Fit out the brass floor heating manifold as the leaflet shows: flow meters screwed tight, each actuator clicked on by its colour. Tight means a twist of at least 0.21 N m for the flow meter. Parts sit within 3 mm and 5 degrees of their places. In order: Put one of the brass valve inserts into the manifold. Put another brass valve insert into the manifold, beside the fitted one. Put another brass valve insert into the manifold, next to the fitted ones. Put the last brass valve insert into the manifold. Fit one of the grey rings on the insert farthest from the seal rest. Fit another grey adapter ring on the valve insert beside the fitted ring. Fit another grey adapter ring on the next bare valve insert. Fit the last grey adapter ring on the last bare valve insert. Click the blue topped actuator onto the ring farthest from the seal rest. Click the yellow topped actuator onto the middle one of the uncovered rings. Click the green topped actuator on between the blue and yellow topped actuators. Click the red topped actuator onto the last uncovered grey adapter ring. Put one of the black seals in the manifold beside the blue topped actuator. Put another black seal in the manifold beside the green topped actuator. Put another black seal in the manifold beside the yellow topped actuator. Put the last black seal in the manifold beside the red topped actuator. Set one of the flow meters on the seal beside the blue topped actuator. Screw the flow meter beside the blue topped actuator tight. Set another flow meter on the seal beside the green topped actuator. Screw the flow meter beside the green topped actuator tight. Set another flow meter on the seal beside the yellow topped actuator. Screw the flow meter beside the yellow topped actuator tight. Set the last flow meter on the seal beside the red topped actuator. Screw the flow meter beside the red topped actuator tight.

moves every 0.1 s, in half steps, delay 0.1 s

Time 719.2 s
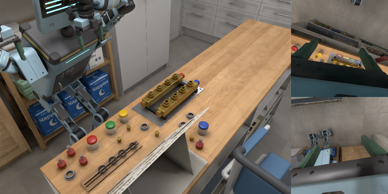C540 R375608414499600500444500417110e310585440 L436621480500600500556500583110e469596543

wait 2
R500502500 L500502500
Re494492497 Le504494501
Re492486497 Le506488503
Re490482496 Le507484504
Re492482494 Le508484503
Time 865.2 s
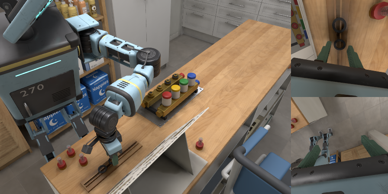C540 R339608336499600500420500440110e276560379 L464685370500600500445500583044e500622437

hold
L500504500
hold
L500500500500500500460
L500500500500500500460
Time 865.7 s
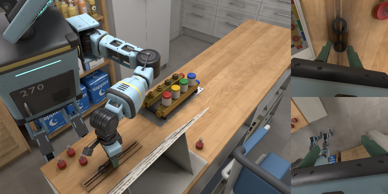C540 R339608336499600500420500440110e276560379 L464687370500600500445500583041e500623437

L500500500500500500460
hold
hold
hold
L510480520
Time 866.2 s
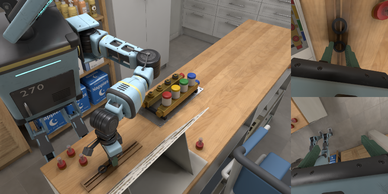C540 R339608336499600500420500440110e276560379 L464687370500600500445500583031e500623437

L521458542
L535454567
L545462585502500500500
L549468593
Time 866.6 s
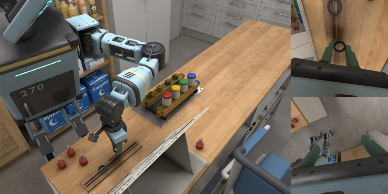C540 R339608336499600500420500440110e276560379 L471678383500600499445501583031e507618450

L549472595
L550476597
L551478597e520486606
L551480597e512486608
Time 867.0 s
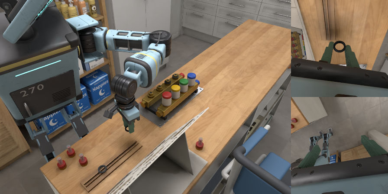C540 R339608336499600501420500440110e276560379 L483672406500600499445500583031e514615473

L551482597
L553482597
L551482597502502500500
L551482597
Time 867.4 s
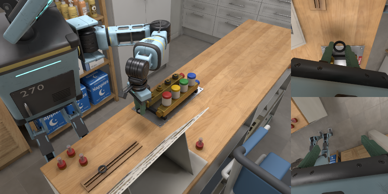C540 R339608336499600500420500440110e276561379 L493668425500600500445500584031e513615499

L551484595
L551486597500500500500
L551490597
L551494597
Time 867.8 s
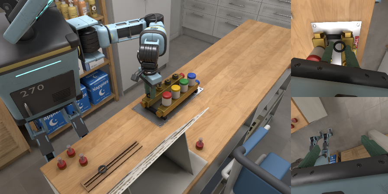C540 R339608336499600500420500440110e276561379 L503665446500600499446501584031e505616522

L549498593
L539508575
L525516548
L514514524
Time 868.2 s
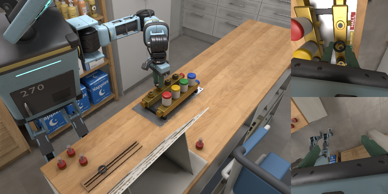C540 R339608336499600500420500440110e276561379 L512667462500600500445500584031e496617537

L506508510
hold
L500500500
hold
hold
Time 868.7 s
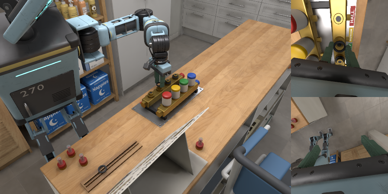C540 R339608336499600500420500440110e276561379 L512668463500600500446500584031e495617538

L500506500
L500512500
L500516500
L500518500
L500518500
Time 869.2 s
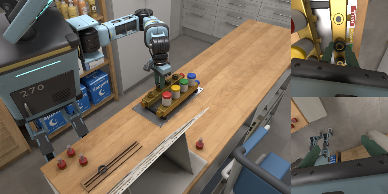C540 R339608336499600500420500440110e276561379 L512670463500600500445500584031e495617538

L500516500
L500510500
hold
hold
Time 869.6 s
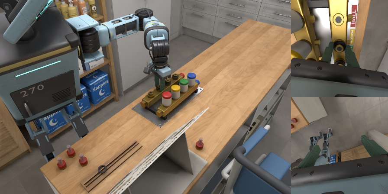C540 R339608336499600500420500440110e276561379 L512673463500600500445500584031e495617538

L500502500500502500512
hold
hold
hold
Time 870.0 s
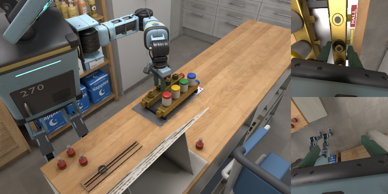C540 R339608336499600500420500440110e276561379 L512673463500600500446500584043e495617538

hold
hold
L492474486
L483450466
L467452437
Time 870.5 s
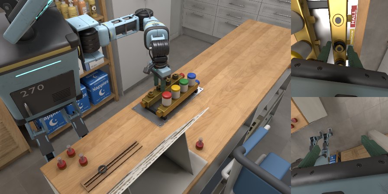C540 R339608337499600500420500440110e276561379 L511669461500600500446500584043e497617535

L453468415
L447482405500498500500e555492409
L445490403e550484401
L445496403
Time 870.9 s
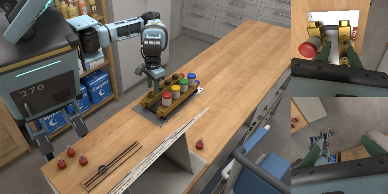C540 R339608336499600500420500440110e276560379 L501663443500600500445500584043e508615516

L445502403
L445506403
L445508403
L445508403e508490382
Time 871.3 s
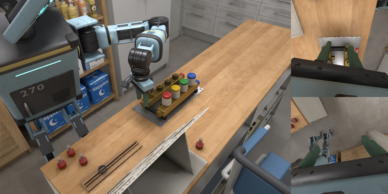C540 R339608336499600500420500440110e276560379 L490664422500600500445500584043e514613491

L445508403
L445508405
L445508405500498500500
L445510403
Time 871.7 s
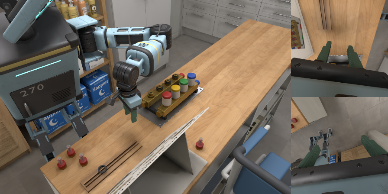C540 R339608336499600500420500440110e276560379 L476666398500600501445500583043e512612466

L445510403e468498395
L445512403e460498399
L447514403e453504403
L447520405e449510411
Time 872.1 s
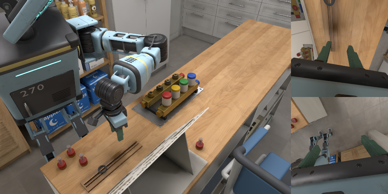C540 R339608336499600500420500440110e276560379 L466668380500600501445499583043e503613443

L449524411
L461528429
L475532452
L488522474
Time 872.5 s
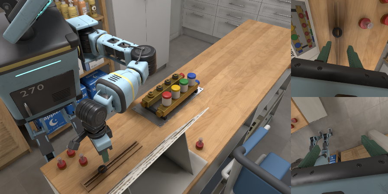C540 R339608336499600500420500440110e276560379 L456673362500600501445499583043e493616428

L496510490
hold
hold
hold
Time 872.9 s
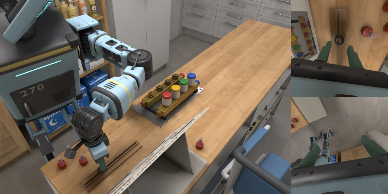C540 R339608336499600500420500440110e276560379 L455676360500600500445500583043e492617427

L502520500
L502540500
L502542502
L502532500
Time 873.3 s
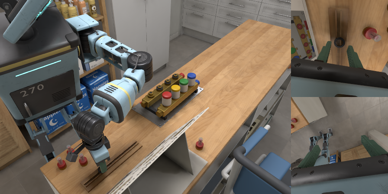C540 R339608336499600500420500440110e276560379 L455683360500600500445500583043e492620427

L500526500
L500522500
L500514500
hold
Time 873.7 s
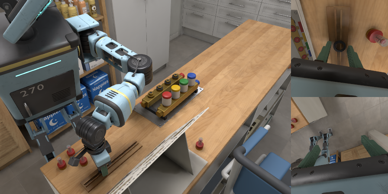C540 R339608336499600500420500440110e276560379 L455686360500600500445500583043e492623427

hold
L500500500498500500460
L500500500500500500460
L502500500500500500461
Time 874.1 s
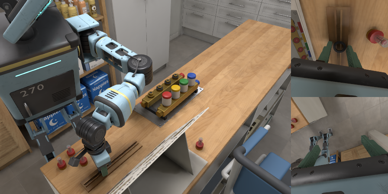C540 R339608336499600500420500440110e276560379 L455687360500600500445500583032e492623427

hold
hold
hold
L510482520
L521468544
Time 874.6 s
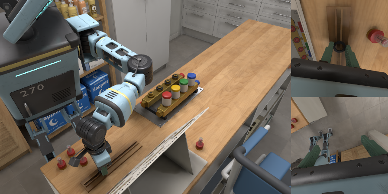C540 R339608336499600500420500440110e276560379 L456686361500600500445500583031e493622428

L533464567
L541470583
L547472589
L547476591e549480591
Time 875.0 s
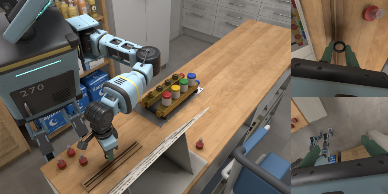C540 R339608336499600500420500440110e276560379 L465678378500600499445501583031e504618444

L547478593
L547478593
L549480593
L549482593502502500500
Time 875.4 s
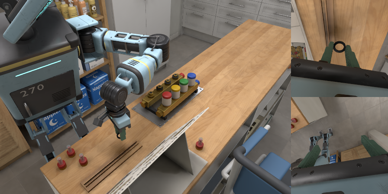C540 R339608336499600500420500440110e276560379 L473674396500600499445501583031e512615465

L547482593
L547482593
L547484593e500494614
L547484593e490492612
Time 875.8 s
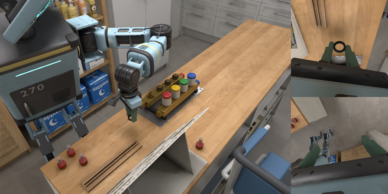C540 R339608336499600500420500440110e276560379 L484670416500600499446501584031e514614490

L549484593
L549486593
L547490593
L545492589
